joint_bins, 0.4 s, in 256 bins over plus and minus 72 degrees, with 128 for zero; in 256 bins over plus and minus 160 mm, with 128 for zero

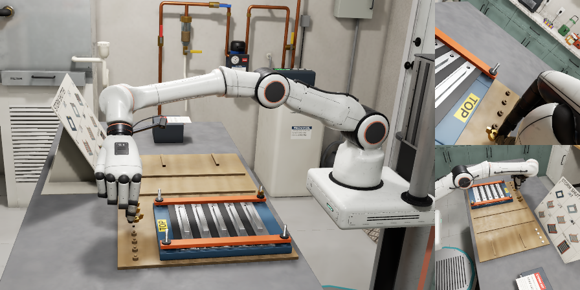R joints -7 62 37 13 94 -120, 778 236 53, 0 7 -100, -1 100 7, 0, tips 21 54 176, 24 74 178, 9 62 91, -14 58 81, -31 59 73. Torso joints 475. Base. Camera 796 1361 645, -19 -92 -34, -98 18 5

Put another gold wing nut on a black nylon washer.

117 117 138 131 120 140 0 128 128 128 128 128 128 128 129 127 128 129 127 128 128 128 128 128 128 128
